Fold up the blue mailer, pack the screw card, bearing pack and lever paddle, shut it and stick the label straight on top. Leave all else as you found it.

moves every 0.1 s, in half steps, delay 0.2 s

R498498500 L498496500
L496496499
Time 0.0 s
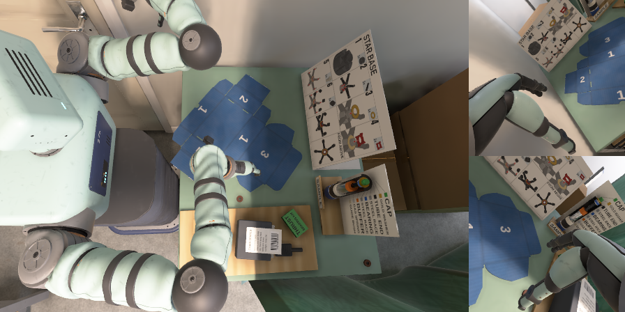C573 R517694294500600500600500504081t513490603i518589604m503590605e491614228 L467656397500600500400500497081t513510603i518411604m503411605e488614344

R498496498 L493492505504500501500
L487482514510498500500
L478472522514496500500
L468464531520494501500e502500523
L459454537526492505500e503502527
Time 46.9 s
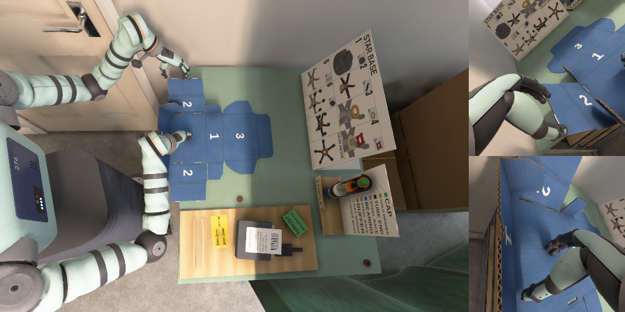C573 R462727326494600492567510573070t513497605i518580605m504581605e452694239 L460695380494599490400493493050t513492604i518429605m504430606e390701370

hold
Rm500507502 Li499500500
hold
R500504490t500505500i500494500m500496501 L502502488500508500500t500505500i500496500m500495499
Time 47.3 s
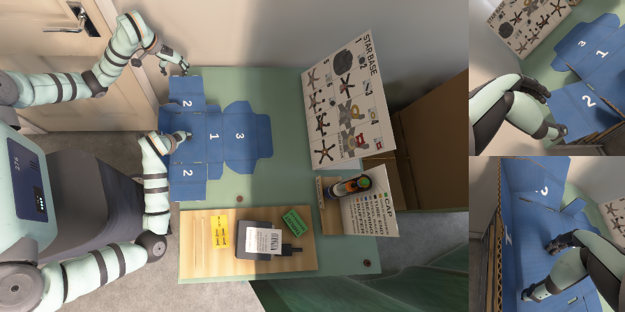C573 R462727326494600492568510573070t513497605i518580605m504581605e452694239 L460694381494600493401493492050t513492604i518429605m504430606e391700371

R500478476497502506500t500510500i500488500m500489500 L504504468504522503500t500510500i500490500m500489499
R503468450502506498500t500511500i500488500m499490499 L504504454506532503500
R500474417508510491500t500510500i500489500m500490499 L501502447504536503500e499494506
R498488394512512488500t500510500i500495500 L500502445504536503500t500503500e498492510
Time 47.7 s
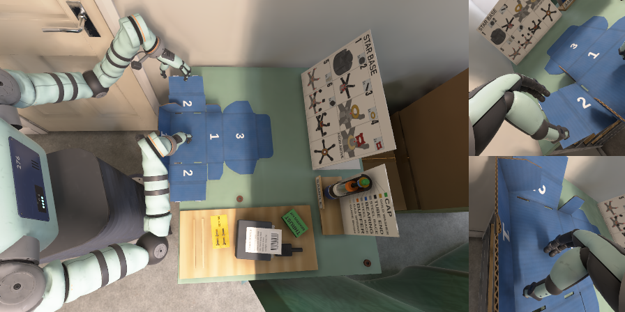C573 R463725323493599492568510572057t513504605i518572605m504575606e452694237 L461695377492600495400492503062t513498604i518423605m504423605e391700371

R499494390515514484500t500503500i500496500m500495500 L499504447504536503500e506496499
R491502401513516482500t500503500m500495500 L501506449504536503500
R476512417513516482500t500499500i500499500m500499500 L502508452504536503500
R457520442516516480500t500510498i500493499m500497499 L504516452504534503500
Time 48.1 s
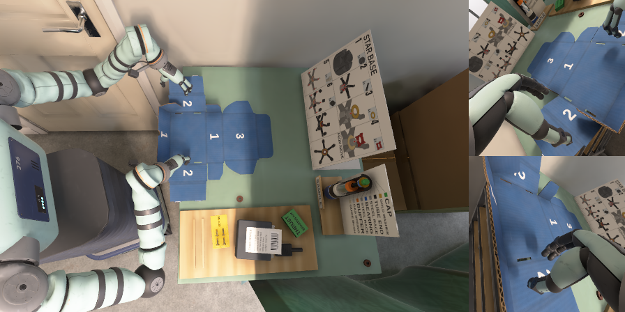C573 R463722302504600503576495565041t513513605i518564605m504568605e450699216 L461697366489599501405489531070t513502604i518419605m504419605e391699372

R436528472514518478500t500501500i500499500m500498500 L502532452504534501500e503508484
R440524506511514484500t500508499i500495500m500497500 L502552456502530500500
R467510539505506493500t500498500i500503500 L502568466500522500500
R488502543t500498500i500503500 L503578470500518500500
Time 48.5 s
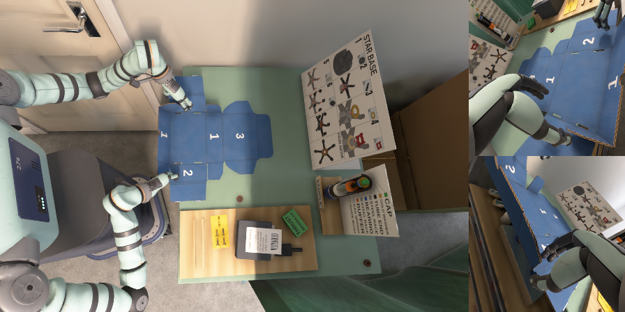C573 R453727292520597513581476554033t513517604i518561605m504564605e438707201 L462703355489599508417486554070t513502604i518419605m504419605e392700370

R498500522 L505580470500516500500e486536443
Rm500501500 L503570474500512500500e486530451
Re508496499 L499554484500508500500e487520467
L497540493
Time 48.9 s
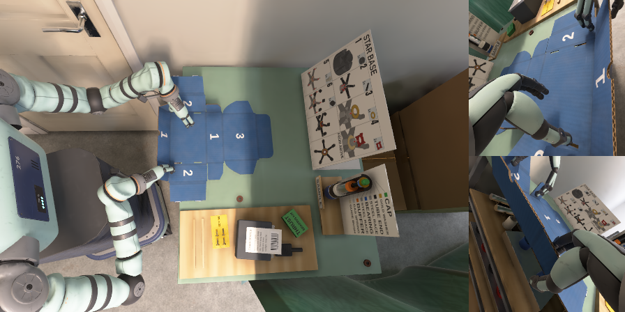C573 R451728299521597514581475552035t513516604i518563605m504563605e434711209 L463720349489599509425486565070t513502604i518419605m504419605e390708359

L498534498
L498524500
L498522502
L500522502m500499501
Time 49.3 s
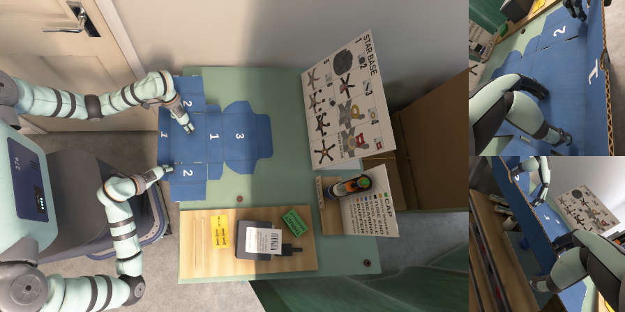C573 R450728298522597514581474552036t513515604i518564605m504564605e434710209 L463727347491599508427488567069t513502604i517420605m503420604e387711354

Li501499501m500498502
hold
hold
L498522502507500507500m500496502
